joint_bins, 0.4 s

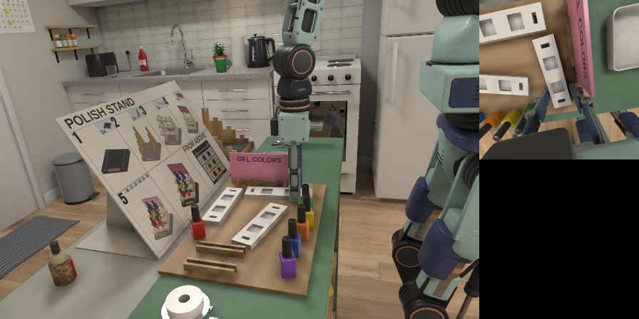R joints -27 46 3 119 -9 15 35, 383 206 32, 0 0 -100, 7 -100 0, 52. Torso joints 442. Base. Camera 271 905 376, 31 -88 -35, -95 -30 -8

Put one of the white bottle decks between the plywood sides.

128 128 128 128 128 128 128 58 128 128 128 128
